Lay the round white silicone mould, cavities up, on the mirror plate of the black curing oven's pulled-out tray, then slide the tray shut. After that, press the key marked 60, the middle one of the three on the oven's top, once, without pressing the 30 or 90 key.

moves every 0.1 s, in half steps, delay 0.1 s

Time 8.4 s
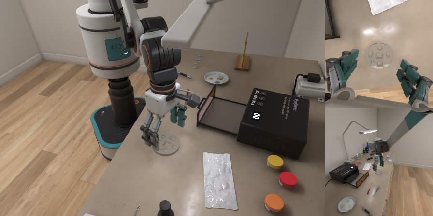C538 R495619372500600500436500423105e460495467

R500522500
R499538498
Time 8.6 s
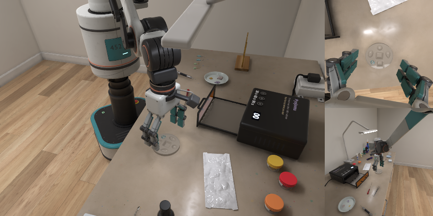C538 R495620372500600500436500423105e460497466

R499538498
R498528501
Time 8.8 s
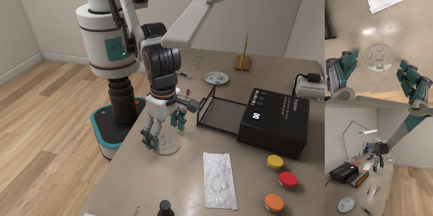C538 R495625371500600500436500423105e460500465

R500512503
hold
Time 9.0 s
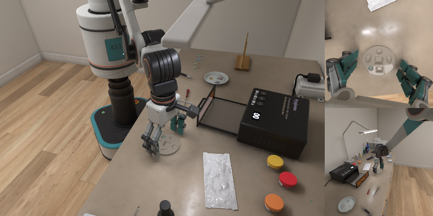C538 R495628371500600500436500423105e460502464

R498496501500500500474
hold
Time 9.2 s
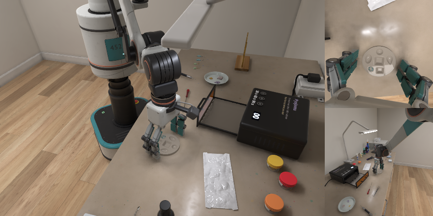C538 R495628372500600500436500423105e460502464

R500498500
hold
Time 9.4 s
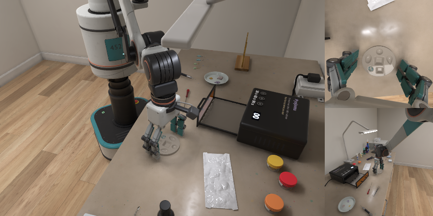C538 R495628371500600500436500423090e460502464

hold
hold
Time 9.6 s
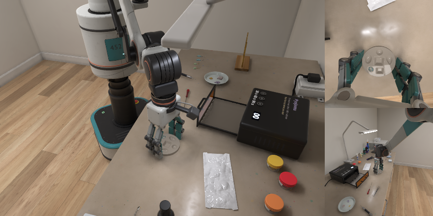C538 R495628371500600500436500423083e460502464

hold
R504486502
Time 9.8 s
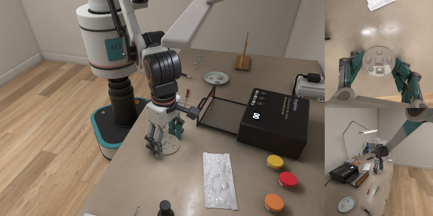C538 R495628371500600500436500424082e460502464

R510470502
R520466501
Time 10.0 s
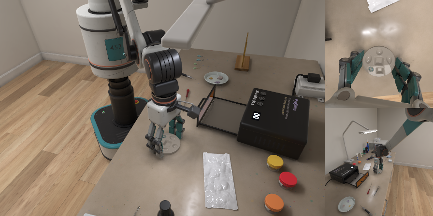C538 R497626371500600500436500423082e461500465

R528474499
R526484499
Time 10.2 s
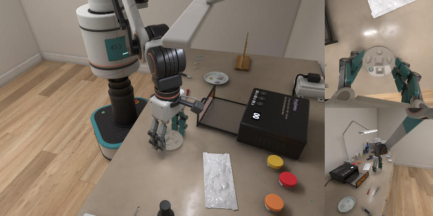C538 R500623371500600500436500424082e462500466

hold
R501496502
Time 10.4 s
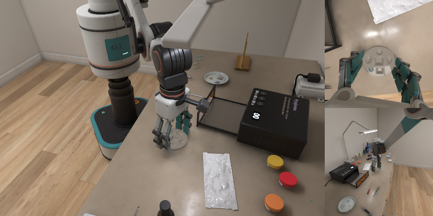C538 R501622371500600500436500423082e463500466

hold
hold
R511494501
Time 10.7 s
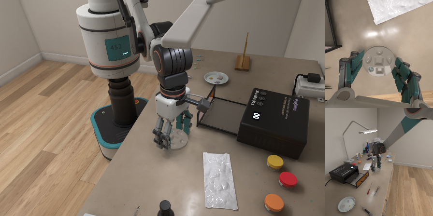C538 R501622371500600500436500423082e463500466

R531490499
R561490500
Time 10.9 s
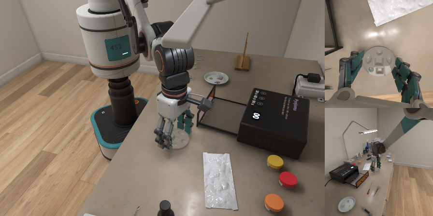C538 R505622371500600500436500423082e464501466

R586492501
R594492516
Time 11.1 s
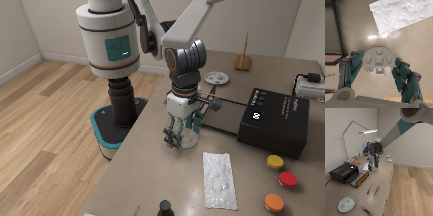C538 R514621370500600500436500424082e468505466

R585492537
R578490559
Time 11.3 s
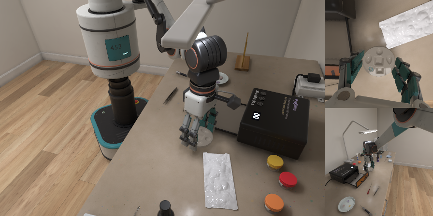C538 R524621373499600500436500424082e473506468

R574490576
R567490585
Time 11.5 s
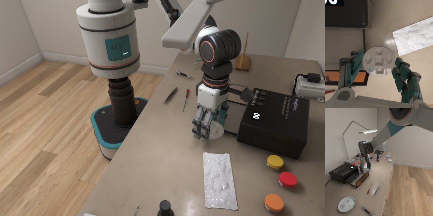C538 R533620381500600500436500424082e477503472

R559492592
R550502584
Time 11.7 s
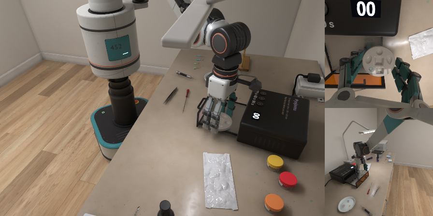C538 R540619391500600500436500424082e481498476

R538516571
R523524544
